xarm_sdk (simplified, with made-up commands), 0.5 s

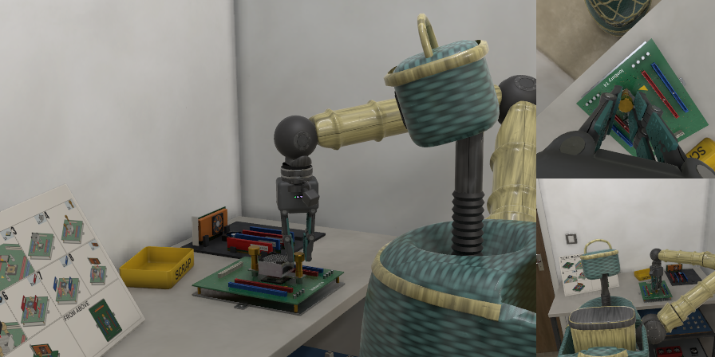R 524 -303 98, 0 0 -100, 80 61 0, 22. Base. Camera -400 1155 642, 55 -81 -22, -83 -56 -3
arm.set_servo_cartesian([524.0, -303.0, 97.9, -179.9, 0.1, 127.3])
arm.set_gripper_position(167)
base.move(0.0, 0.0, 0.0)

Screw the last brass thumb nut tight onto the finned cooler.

arm.set_servo_cartesian([524.5, -302.6, 97.3, -179.9, -0.1, 117.7])
arm.set_gripper_position(151)
